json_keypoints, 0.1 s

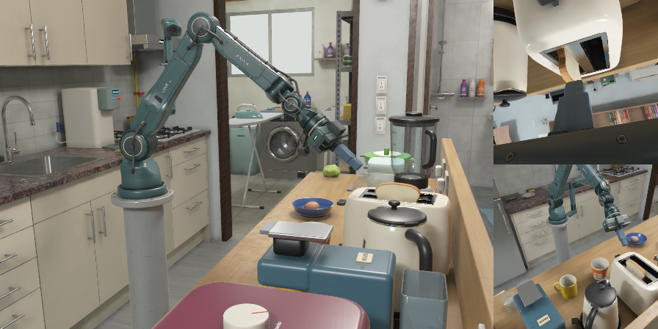R 569 -195 243, 64 -44 -63, 56 83 0, 0. Camera 301 -1339 483, 0 98 -20, 100 -1 -2
{"arm": {"points": [491.3, -142.2, 318.4, 563.0, -203.1, 243.1, 574.2, -186.5, 243.1]}}

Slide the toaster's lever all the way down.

{"arm": {"points": [463.3, -125.5, 287.7, 536.3, -187.7, 214.9, 547.6, -171.2, 214.9]}}
